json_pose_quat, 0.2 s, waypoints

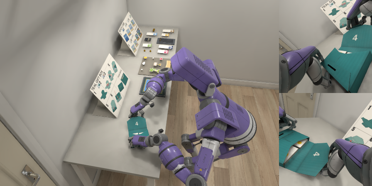R 520 -24 20, -4 20 -98, 98 19 0, 13, tips 18 27 106, 17 67 108, 7 44 75, -10 40 66. L 512 179 18, 28 -7 -96, -93 22 -28, 27, tips 17 -17 106, 16 -76 108, 7 -43 74, -10 -40 66. Base. Camera 398 848 1163, 8 -70 -71, -100 -7 -4
{"right": {"position": [0.520, -0.024, 0.020], "rotation": [0.079, -0.633, -0.767, -0.068], "gripper": 0.013, "thumb": [0.018, 0.027, 0.106], "index": [0.017, 0.067, 0.108], "middle": [0.007, 0.044, 0.075], "ring": [-0.010, 0.040, 0.066]}, "left": {"position": [0.512, 0.179, 0.018], "rotation": [0.089, -0.613, 0.777, -0.113], "gripper": 0.027, "thumb": [0.017, -0.017, 0.106], "index": [0.016, -0.076, 0.108], "middle": [0.007, -0.043, 0.074], "ring": [-0.010, -0.040, 0.066]}, "base": [0.000, 0.000, 0.000]}

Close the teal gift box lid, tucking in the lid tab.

{"right": {"position": [0.516, -0.001, 0.029], "rotation": [0.121, -0.628, -0.762, -0.102], "thumb": [0.018, 0.028, 0.106], "index": [0.017, 0.067, 0.107], "middle": [0.007, 0.044, 0.074], "ring": [-0.010, 0.040, 0.065]}, "left": {"position": [0.511, 0.179, 0.012], "rotation": [0.085, -0.616, 0.776, -0.106], "gripper": 0.025, "thumb": [0.017, -0.017, 0.105], "index": [0.016, -0.073, 0.109]}}
